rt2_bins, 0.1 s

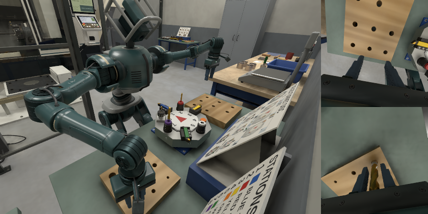R 498 -440 878, 0 1 -100, -39 -92 0, 30. L 387 338 1037, -1 0 -100, -13 -99 0, 53. Base. Camera 687 -593 1350, -51 69 -51, 79 61 4

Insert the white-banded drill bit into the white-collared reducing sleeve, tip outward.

0 128 128 128 128 128 128 185 128 128 128 128 128 128 133 128 128 128
